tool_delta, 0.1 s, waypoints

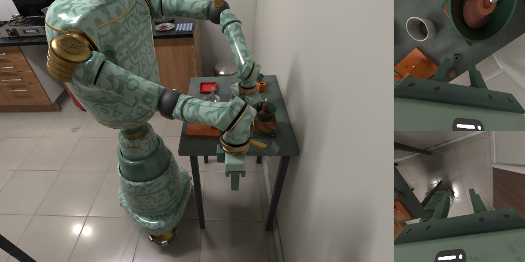R 60 554 414, 1 100 -2, -10 -2 -99, 46. L 153 665 815, 1 100 0, 55 0 -84, 46. Base. Camera 1546, -5 67 74, 100 8 0

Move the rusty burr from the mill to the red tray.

R500500500500499499500 L549505447501499504500 B500500500
